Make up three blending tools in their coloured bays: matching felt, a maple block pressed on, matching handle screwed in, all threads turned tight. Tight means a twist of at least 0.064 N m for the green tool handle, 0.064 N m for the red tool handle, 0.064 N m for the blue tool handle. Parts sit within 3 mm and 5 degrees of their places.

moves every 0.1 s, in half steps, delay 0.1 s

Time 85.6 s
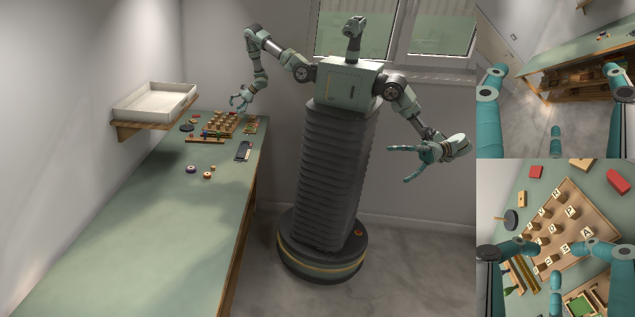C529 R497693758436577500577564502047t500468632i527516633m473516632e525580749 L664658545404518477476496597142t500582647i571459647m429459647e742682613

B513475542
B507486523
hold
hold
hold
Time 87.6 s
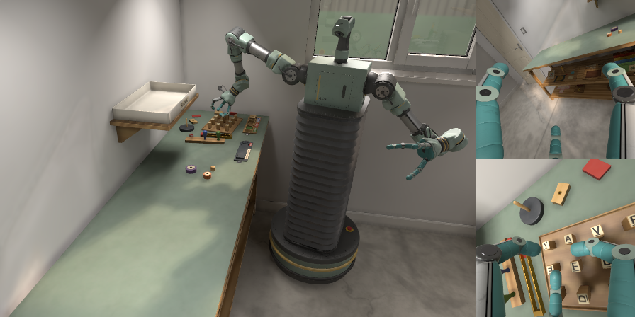C529 R473694749436576492568561540047t500468632i527516633m473516632e502583733 L668658549407518468467496594142t500582647i571459647m429459647e737682627

R470502531526466504500
R470502531526468504500
R470504531526466504500
R470504531526466504500
R470504531526466504500
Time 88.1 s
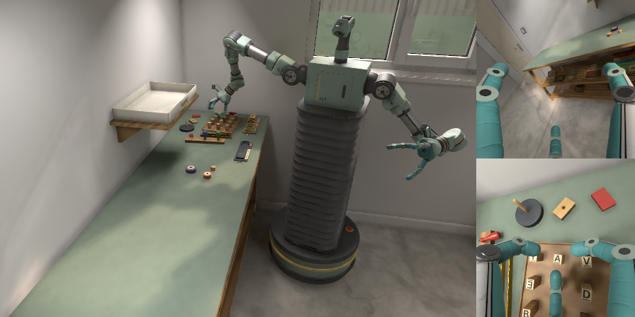C529 R466695756436576491552551568047t500468632i527516633m473516632e499587731 L668658549407518468467496594142t500582647i571459647m429459647e737682627

R472502532526468506500
R472502532526468506500
R472504532526468506500
R470504531526468504500
R470504531526468504500
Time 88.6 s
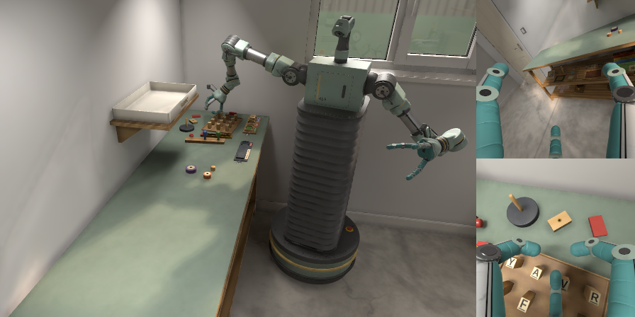C529 R459696763436576490529537588047t500468632i527516633m473516632e497593730 L668658549407518468467496594142t500582647i571459647m429459647e737682627

R470504531526466504500
R471504529526466506500
R473504530526466506500
R471504529526468506500
R471506529526468506500
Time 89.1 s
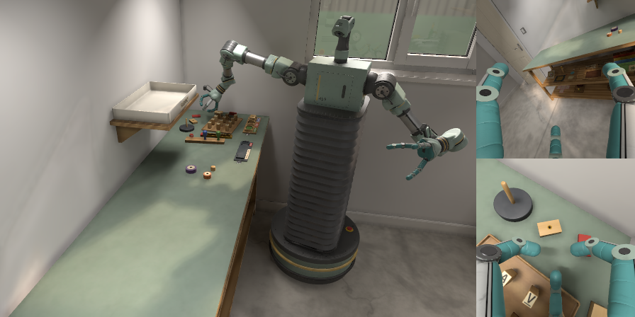C529 R452698770436576488503518598047t500468632i527516633m473516632e495600731 L668658549407518468467496594142t500582647i571459647m429459647e737682627

R470506531526468506500
R472506532526468506500
R470508531526468506500
R471508529527468507500
R470508531527468507500
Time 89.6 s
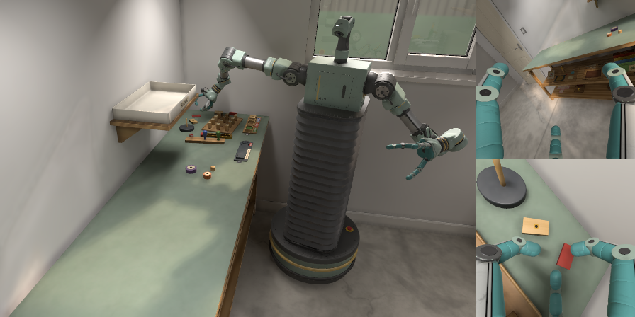C529 R445700777436576487477497597047t500468632i527516633m473516632e494609733 L668658549407518468467496594142t500582647i571459647m429459647e737682627

R472510532527466507500
R472512532526466506500
R473516530526468506500
R474518526523472507500
R478518521519476506500
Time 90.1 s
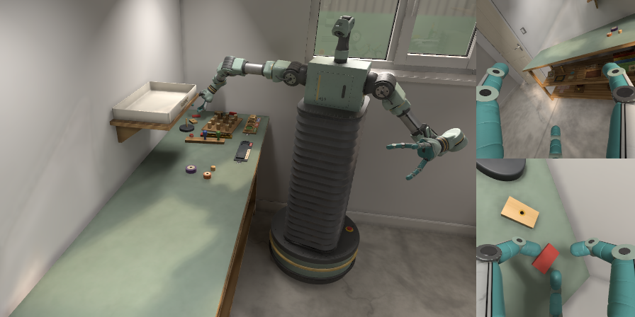C529 R438704784436576486453476585047t500468632i527516633m473516632e495621736 L668658549407518468467496594142t500582647i571459647m429459647e737682627

R485516516516482504500
R491512511510488502500
R495506507506494502500
hold
hold
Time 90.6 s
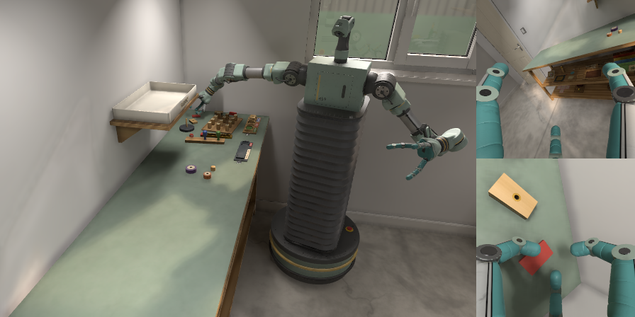C529 R435707787436576486444468576047t500468632i527516633m473516632e498631738 L668658549407518468467496594142t500582647i571459647m429459647e737682627

hold
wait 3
R503496499
hold
hold
hold
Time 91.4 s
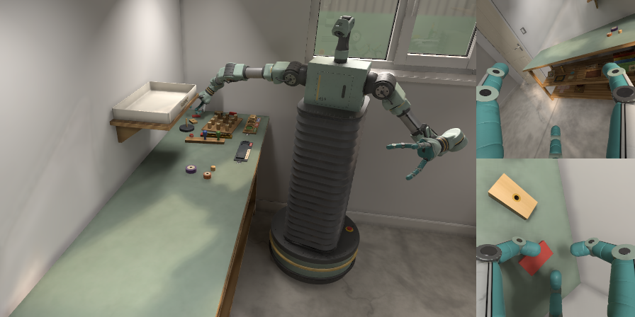C529 R435707786436576486444467576047t500468632i527516633m473516632e498630738 L668658549407518468467496594142t500582647i571459647m429459647e737682627

R502504501
R500514500
R501526498499498502500
R501532498
R500528500
R502520501t500503500i496498500m503498500
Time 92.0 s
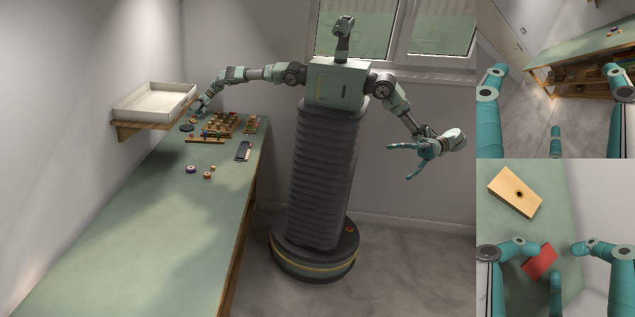C529 R435713786436575485444467576047t500468632i527516633m473516632e499634739 L668658549407518468467496594142t500582647i571459647m429459647e737682627

R504510502t500510500m508495500
R504506500i496498500m504498500
R504502502t500505500i496497500m504498500
R504504502t500498500i496497500m499499500
Rt500500499i499499499m502497499
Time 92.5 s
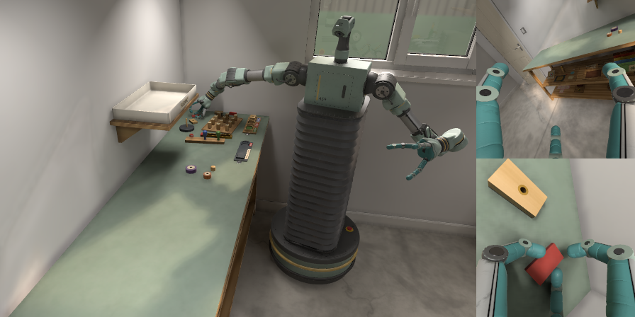C529 R435715786436575485444467576035t500475633i522513633m477515633e500637740 L668658549407518468467496594142t500582647i571459647m429459647e737682627

Rt500502498i498499498m504496497
Rt500502499m504497498
Rt500503499i498499499m504496498
hold
hold
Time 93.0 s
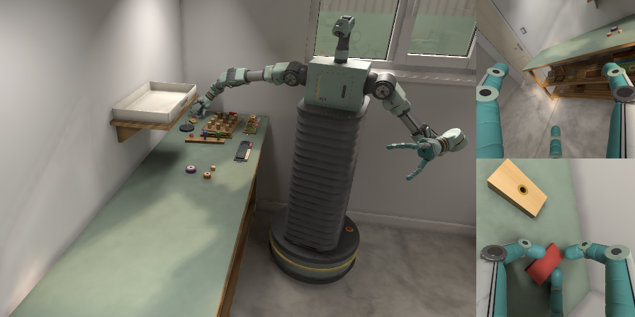C529 R435715786436575485444467576032t500476632i519511631m478515632e501638740 L668658549407518468467496594142t500582647i571459647m429459647e737682627

R504494502
R504484502
R504464500
R508446497t500501499i501501500m501497499
R522436483
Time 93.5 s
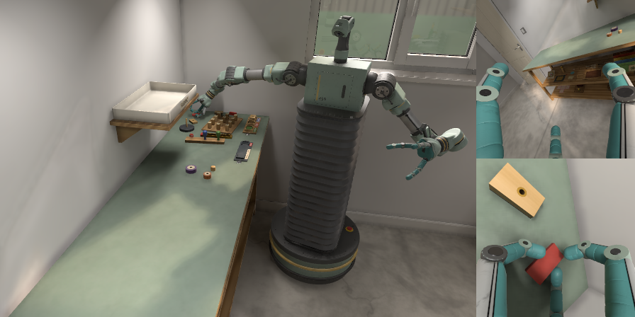C529 R435712786436575485444467576031t500476632i519511631m479514632e499635739 L667658549407518468467496594142t500582647i571459647m429459647e737682627

R540436466
R560446447
R579460433501500498500
R590472422e490400461
R592480417e495418465
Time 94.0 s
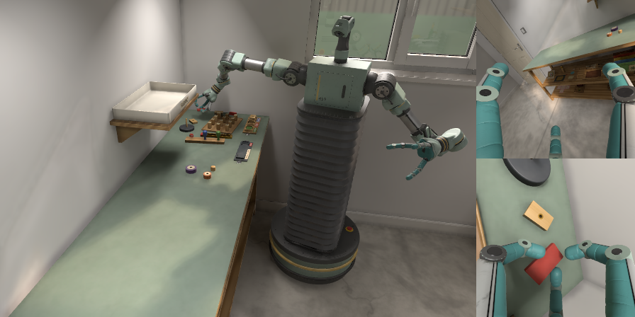C529 R447700776435575486444467576033t500475632i520511631m478513632e494612733 L668658549407518468466496594142t500582647i571459647m429459647e737682627

R592484417t500503499i499499500m502498499
R591488418m503497498
R593490419
R591494418
R588494421t500503499i499500500
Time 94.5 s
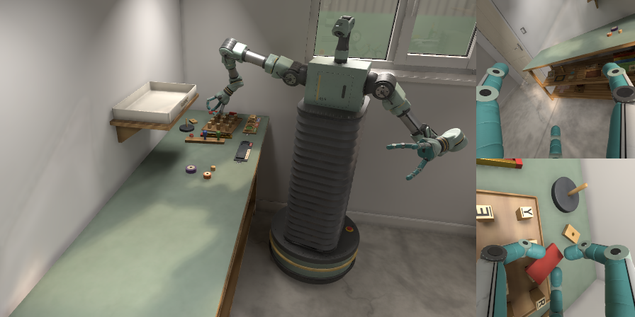C529 R467697756435575486444466576031t500476632i519511631m479514632e494596727 L668658549407518468466496594142t500582647i571459647m429459647e737682627

R581496427
R566496443m502497499
R546498461t500502499i501500500
R525498480498498499500
hold
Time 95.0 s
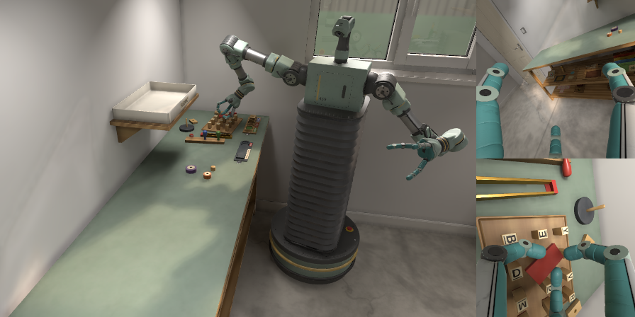C529 R482696742435575486444466576031t500476632i519511631m478514632e495592725 L668658549407518468466496594142t500582647i571459647m429459647e737682627

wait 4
R501498503
hold
R501500503
hold
hold
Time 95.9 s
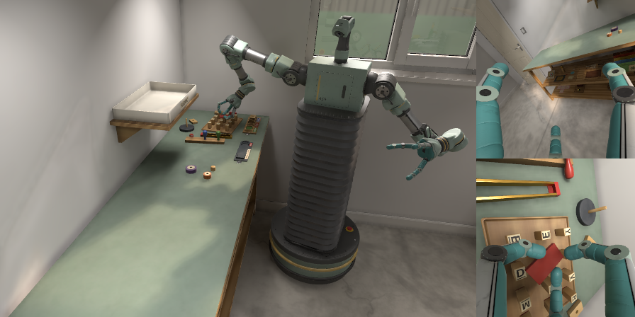C529 R482697742436575485444467576032t500476632i519511631m478514632e495593725 L668658549407518468467496594142t500582647i571459647m429459647e737682627

hold
B501500499
B506502492
B517505479
B530508464
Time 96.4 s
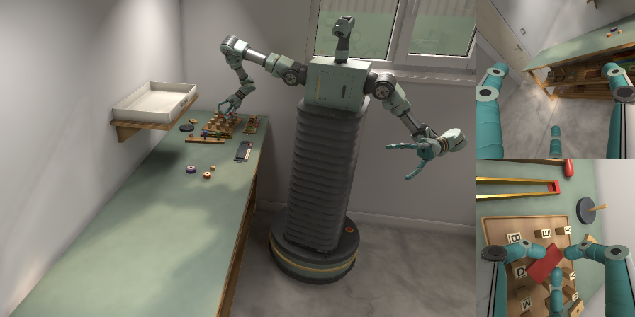C529 R483697743436575486445467577032t500476632i519511631m478514632e495593726 L666658547407517469468496595142t500582647i571459647m429459647e736682625

B541511450
B550513439
B557515431
B561515427
B562515425
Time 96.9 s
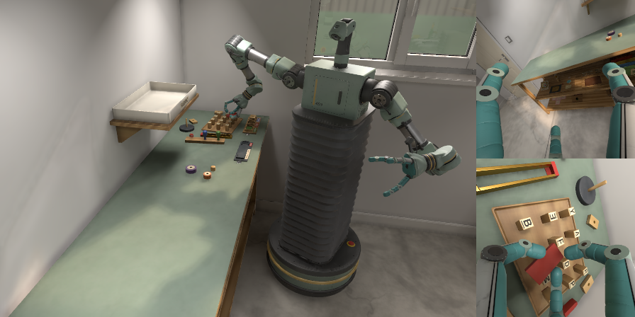C529 R494697746434575499462467586032t500476632i519511631m478514632e501593728 L632658517402517489488496599142t500582647i571459647m429459647e719682584

B560514427
B555514433
B547512443
B538510454
B526507467
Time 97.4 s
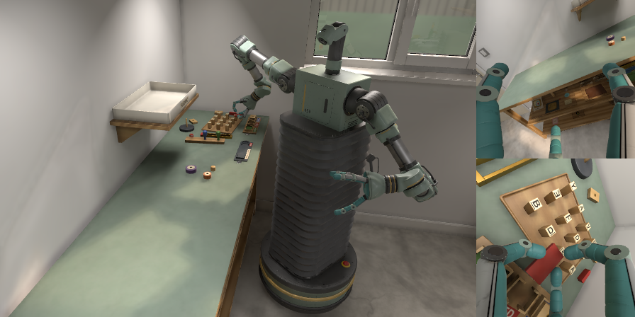C529 R506696748436575515483467593032t500476632i519511631m478514632e509593729 L586659492402518513512495599142t500582647i571459647m429459647e685682535

B514504483
hold
hold
hold
hold
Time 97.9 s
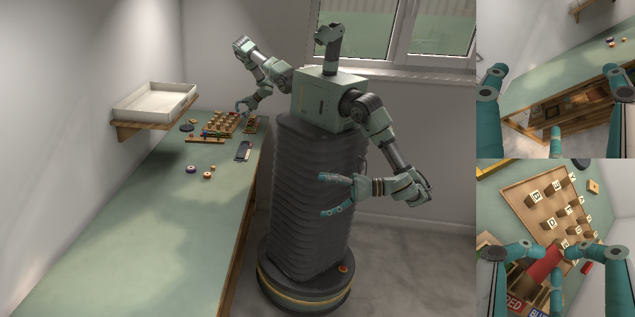C529 R509697749436575518487467594032t500476632i519511631m478514632e511593729 L578658490403517517516496599142t500582647i571459647m429459647e676682525

hold
hold
hold
hold
hold
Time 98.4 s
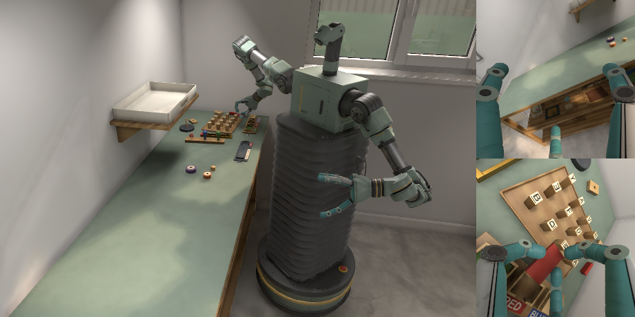C529 R508697748437575518487467594032t500476632i519511631m478514632e511593728 L577658490403518517516496599142t500582647i571459647m429459647e675682525

R504498502500504500500 L502498501
R506498502500510500500
R508500501500518500500
R513500505500526500500
R517502507500532500500
